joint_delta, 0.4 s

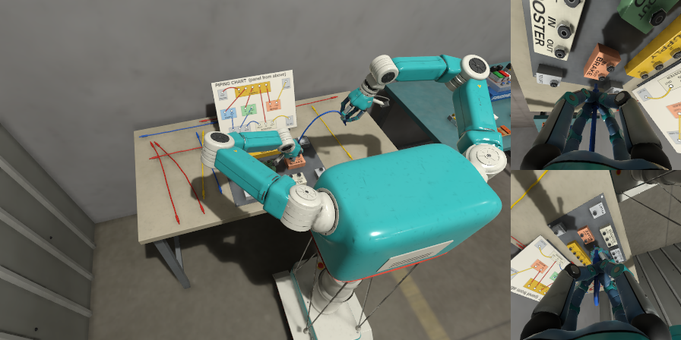R joints 101 48 -69 110 105 -78 -25, 395 -48 370, 12 27 -96, -36 91 21, 1, tips 0 -2 120, 6 0 123, 0 13 121, -12 0 121. L joints 77 53 -92 113 61 -40 -19, 463 104 137, 33 -43 -84, 36 88 -30, 4, tips 0 7 121, 8 0 122, 0 -10 123, -9 0 122. Torso joints 555. Base. Camera -289 493 1075, 59 -17 -79, -26 -97 1

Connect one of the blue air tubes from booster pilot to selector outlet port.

R487489496507478523508499t500515489i472500477m500478485r523500484 L502518496509523506483496t500477482i467499469m500537466r536499466 B500500500
